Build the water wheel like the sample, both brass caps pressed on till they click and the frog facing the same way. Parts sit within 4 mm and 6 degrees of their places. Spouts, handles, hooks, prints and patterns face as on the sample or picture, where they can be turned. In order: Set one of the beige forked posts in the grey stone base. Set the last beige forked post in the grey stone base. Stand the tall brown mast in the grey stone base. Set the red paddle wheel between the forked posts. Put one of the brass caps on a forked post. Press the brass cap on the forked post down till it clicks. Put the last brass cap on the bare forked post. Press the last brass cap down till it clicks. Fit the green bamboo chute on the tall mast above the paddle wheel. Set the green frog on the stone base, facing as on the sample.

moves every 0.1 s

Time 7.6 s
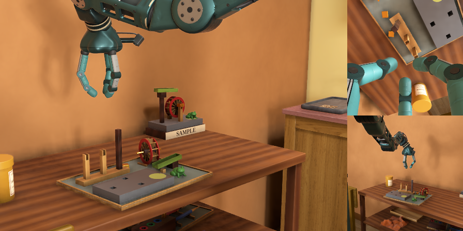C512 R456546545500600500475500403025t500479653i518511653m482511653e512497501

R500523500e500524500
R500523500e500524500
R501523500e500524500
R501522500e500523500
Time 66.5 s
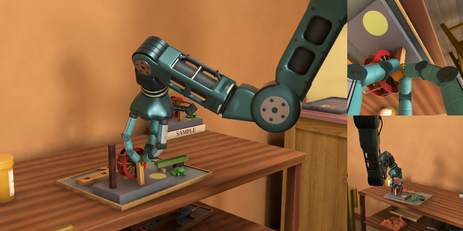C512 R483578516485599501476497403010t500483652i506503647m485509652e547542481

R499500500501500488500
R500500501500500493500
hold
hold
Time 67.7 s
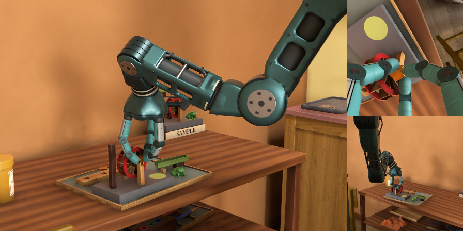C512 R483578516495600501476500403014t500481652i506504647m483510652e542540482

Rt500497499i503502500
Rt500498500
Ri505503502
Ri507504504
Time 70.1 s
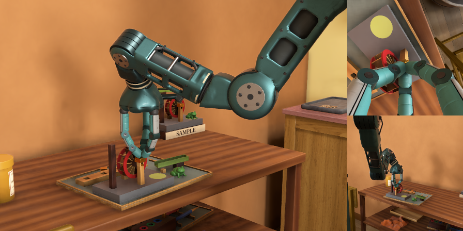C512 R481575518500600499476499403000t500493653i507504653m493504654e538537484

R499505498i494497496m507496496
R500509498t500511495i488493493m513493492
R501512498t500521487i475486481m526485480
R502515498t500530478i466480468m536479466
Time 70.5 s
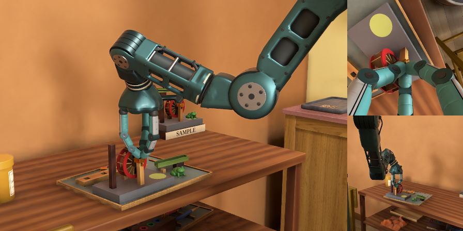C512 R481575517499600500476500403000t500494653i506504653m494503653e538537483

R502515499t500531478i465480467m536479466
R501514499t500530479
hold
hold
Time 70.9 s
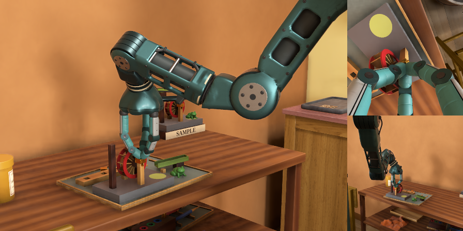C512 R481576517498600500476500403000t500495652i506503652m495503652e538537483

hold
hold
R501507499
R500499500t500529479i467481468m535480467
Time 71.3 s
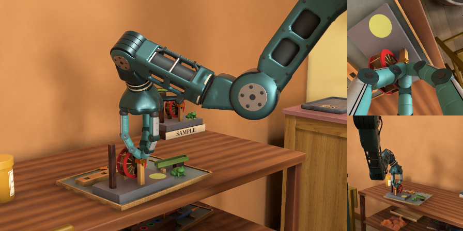C512 R481576517499600500476500403000t500494652i506503652m495503652e538537483

R498487502500497499500t500522485i474485478m527484477
R495476506501494501500t500508495i489494493m511494492
R489474514501490503500t500497499i501501499m498501499
R482480523501486504500t500496500i503502500m497502500
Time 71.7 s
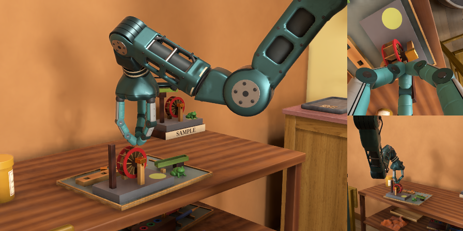C512 R478567521497600501486500401000t500492652i507504652m493504652e536535485

R476488530502484504500i502501500
R473494534502482504500t500499500
R473498535503482504500
R473500535503482505500
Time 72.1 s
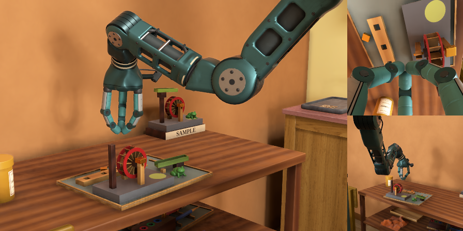C512 R467565535492600502511503401003t500490652i508505652m491505653e531531491

R473501535504482505500
R473503535504482505500
R473504534504483505500
R475504531504484504500
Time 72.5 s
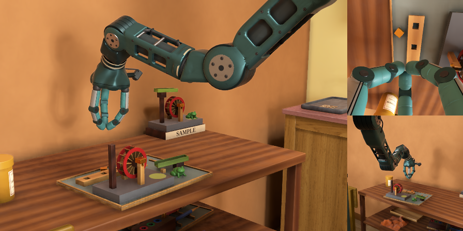C512 R456566549485599504535509407003t500490652i508505652m491505653e528525499

R481502524504487503500
R488501516503492503500
R494500508501496502500
hold
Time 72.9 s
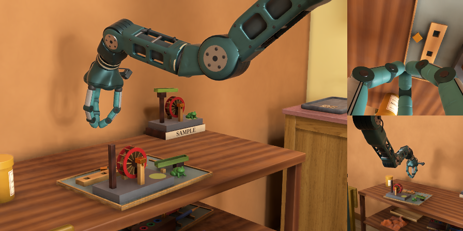C512 R451566555482598505545513411003t500490652i508505652m491505653e526521503

hold
hold
R500502500
R500508500e500509499
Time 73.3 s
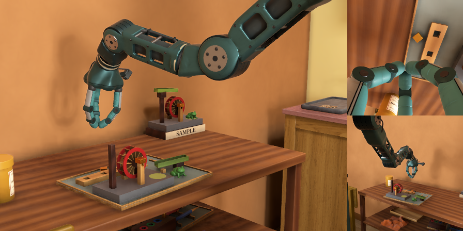C512 R451567555482598505544513411003t500490652i508505652m491505653e526521503

R500516500e500518499
R500523500e500524499
R500527500e501524499
R500528500e501524499
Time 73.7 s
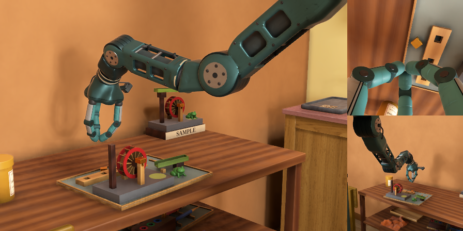C512 R451577555482598505544513411003t500490652i508505652m491505653e526529503

R500525500e501524499
R500524500e500524500
R500523500e500523499
R500520500e500522500
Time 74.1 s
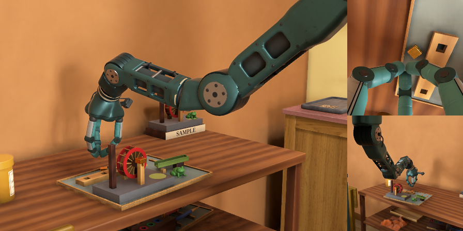C512 R451587555482598505544513411003t500490652i508505652m491505653e526539503

R500512500e500518500
hold
hold
hold
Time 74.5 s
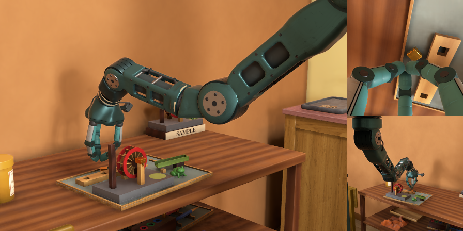C512 R451589555482598505544513411003t500490652i508505652m491505653e526544503

hold
hold
R500507500501500500500
R500512499
R500515499
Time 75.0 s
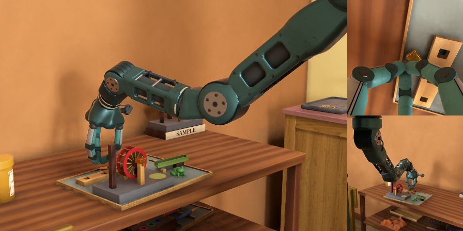C512 R451591555482598506544514411003t500490652i508505652m491505653e526544503

R500512500
R503508502
R506504503500501500500
R508503505
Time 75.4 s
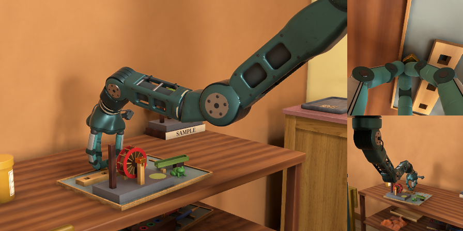C512 R452594555482598506544514411001t500490652i506504651m491505653e527545503

R509502507i503502502
R509502508i504502503
R509502508
R509502508i505503503
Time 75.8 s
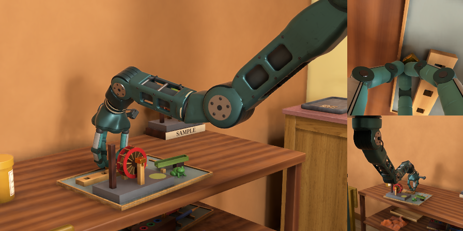C512 R455594558482598506544514411002t500490652i506504651m491505653e529546504

R510503508
R509503507
R510503507i506503503
R510503507
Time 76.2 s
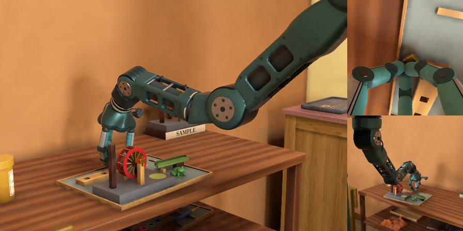C512 R458594561482598506544514411002t500490652i506504651m491505653e531547505

R510503507i507504504
R510503506i507504504
R510503506i508504504
R511503506
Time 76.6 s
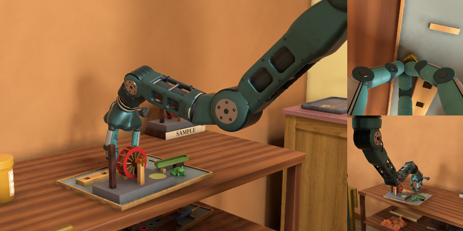C512 R462594564481598506544514411002t500490652i507504652m491505653e533548506

R511503506i508505504
R511503506
R510503506i509505504
R510504505
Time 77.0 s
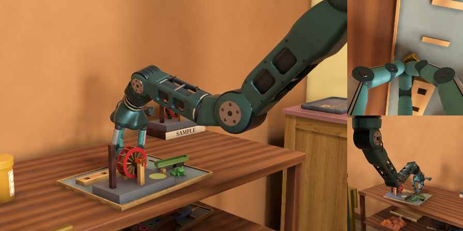C512 R466593566481598506544514411003t500490652i508504652m491505653e535550507

R510504504
R507504503
hold
Ri509505505
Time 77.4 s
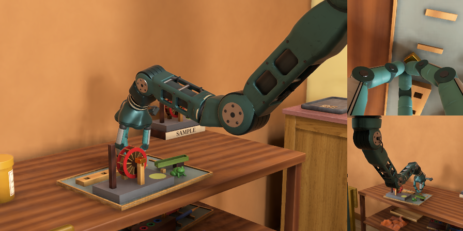C512 R468593567481598507544514411003t500490652i508505652m491505653e537551507

hold
Rt500498500i511506504m499501499
R501500500t500493500i516509504m494504500
R502495500499502500500t500487500i523513503m489506500
R501493500500507502500i523513502
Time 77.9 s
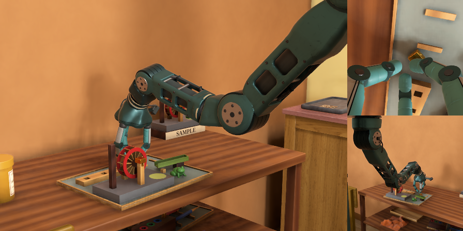C512 R468592567482598506543514411018t500483652i517510654m486508652e537550507

R501495500501513505500i517510500
R501497499501516506500t500498500i509505499
R501497499500518507500i503502499
R500498499500519508500i494497499
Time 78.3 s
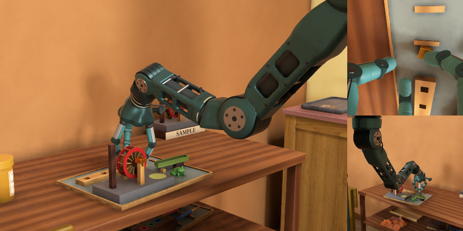C512 R468591567476596511522517404039t500477652i533519654m480511653e537552505

R500498500500519508500i489493499
R500498500499518508500i488493499
R500497499499518508500
R500498499498519509500
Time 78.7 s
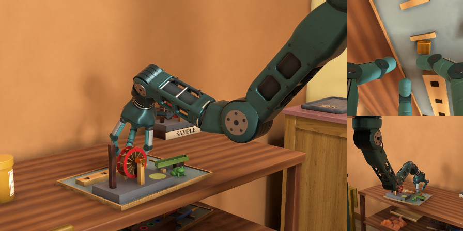C512 R468590567468593518494517402030t500477652i522513653m480511653e538554502

R501498499498519509500
R501498500498518509500
R500497500497517509500
R500497500496517509500
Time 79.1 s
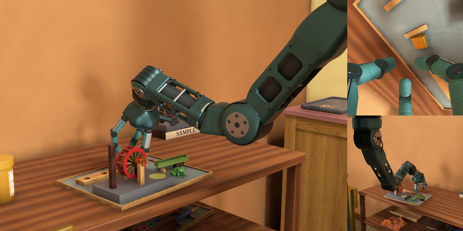C512 R468589567462589524467511406029t500477652i520512653m480511653e538554501

R500497500496518509500
R500498499496518510500
R500498499496517510500
R501498499495517510500
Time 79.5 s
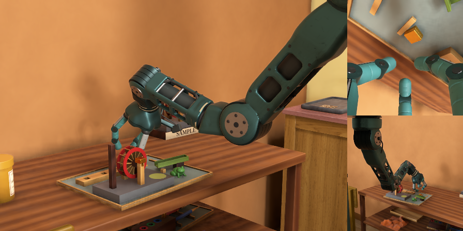C512 R468588567456585530444500417029t500477652i520512653m480511653e537554500

R500497500494517510500
R500497500494517510500
R500498500494516510500
R501498499493516510500
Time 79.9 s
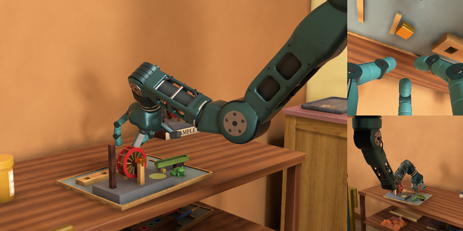C512 R468586567452581534427484434029t500477652i520512653m480511653e536553501

R501498500493516510500
R500498500492516510500
R500498500492516510500
R500497500492515510500
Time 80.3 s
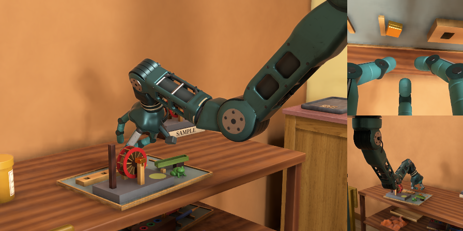C512 R468585567448577537417466455029t500477652i520512653m480511653e536553502

R500497500492515509500
R500497500491515509500
R500498500490515510500
R500498500490515510500
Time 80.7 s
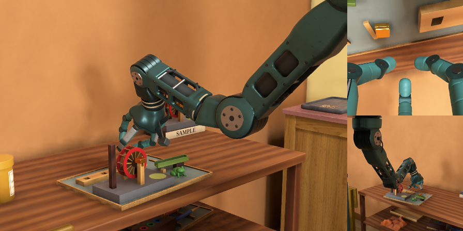C512 R468584567446574539416451478029t500477652i520512653m480511653e535551504

R500497500490515509500
R500497499490515509500
R500497500490515509500
R500497500489515508500
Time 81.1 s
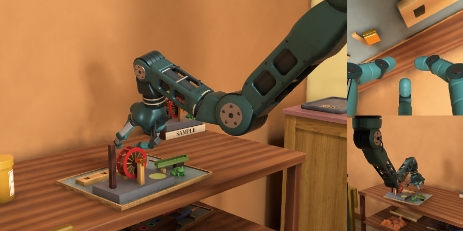C512 R468583567445573541421438504029t500477652i520512653m480511653e536550506

R499497500489515508500
R499498500489515508500
R499499500489515508500
R499499500488515508500
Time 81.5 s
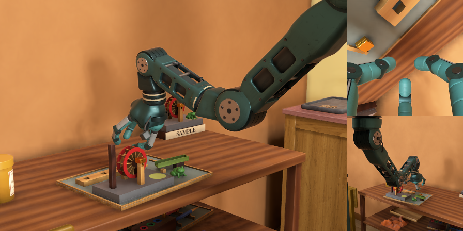C512 R468582567446573542433433531029t500477652i520512653m480511653e535549509

R499500500488515507500
R499501500488515507500
R500502500488514506500
R500502500488515506500
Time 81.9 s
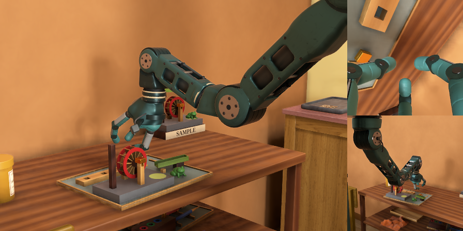C512 R467583567447575540449434555029t500477652i520512653m480511653e536547511

R499502500488515506500
R499502500488515506500
R500502500488515505500
R500502500488516505500
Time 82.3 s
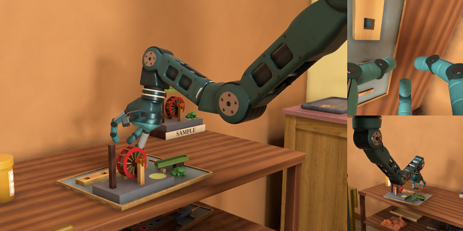C512 R467583567450578539468442575029t500477652i520512653m480511653e536546514

R500503500488516504500
R500502500488516504500
R499502501488515504500
R499502501488516503500
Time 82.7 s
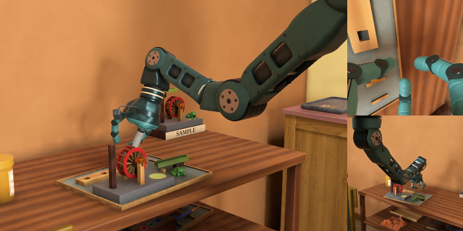C512 R467585567454581536490455589029t500477652i520512653m480511653e537545516

R499502500488516503500
R500502500488516502500
R500502500488516502500
R500502501489517502500
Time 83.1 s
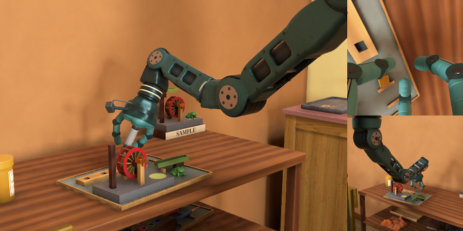C512 R467586567460586532513471595029t500477652i520512653m480511653e537543518

R500503500489517501500
R499502500489517500500
R499501500489517500500
R500502500490517500500
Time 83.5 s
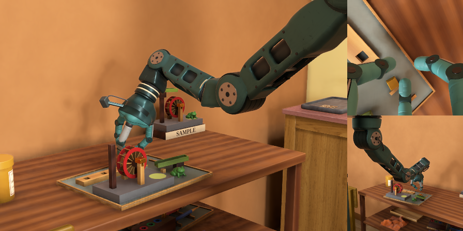C512 R467587567466590527536486592029t500477652i520512653m480511653e537542519

R500503501490517500500
R499502501490517499500
R499502501490518499500
R499502500491518498500
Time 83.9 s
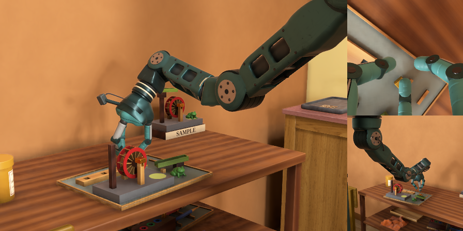C512 R467588567473594521558498581029t500477652i520512653m480511653e536541521

R500502500491518498500
R500502500492518497500
R500503501492518497500
R499502501492518496500
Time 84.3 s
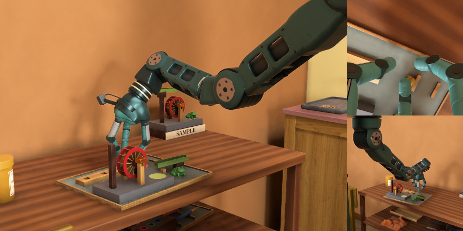C512 R467589567482597515577505563029t500477652i520512653m480511653e535539521

R499502501492518496500
R499502500493518496500
R500502500493518496500
R499501500494518495500
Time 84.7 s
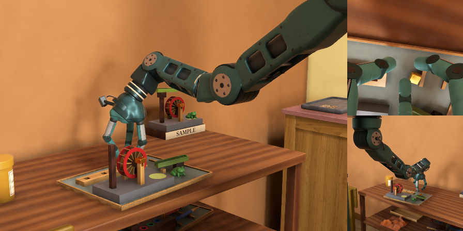C512 R467590567491599507591505541029t500477652i520512653m480511653e533537522

R499502501494518494500
R499502500496513496500
hold
hold
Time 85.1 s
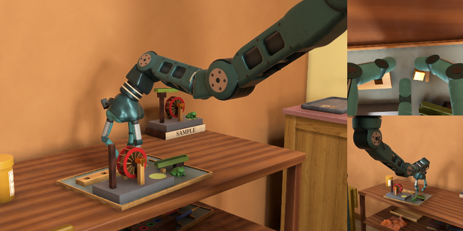C512 R467591567497600502597502523029t500477652i520512653m480511653e532535522

hold
R500500500499504499500
R500501501498508497500
R499501501498507498500
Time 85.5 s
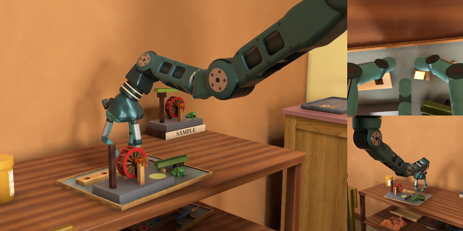C512 R467591567499600501598501518029t500477652i520512653m480511653e531534522

R500500500499503499500
hold
hold
R499494500501499500500
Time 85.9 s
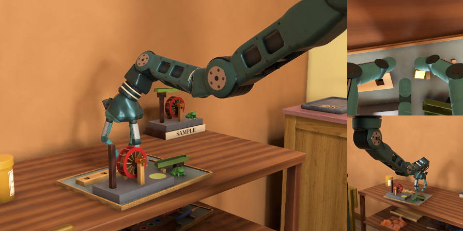C512 R467591567500600500599500515029t500477652i520512653m480511653e531534522

R496488499502499499500
R487482497503499499500
R478479496504498499500
R473479495505497498500
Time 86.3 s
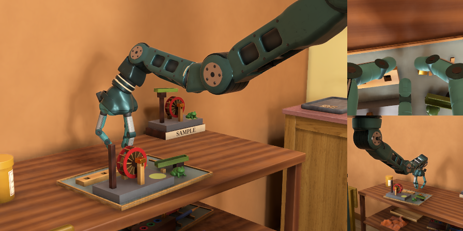C512 R462584566501600504599498517029t500477652i520512653m480511653e527530522

R472482495505497498500
R478486496504498499500
R486490498
R493495499501500500500
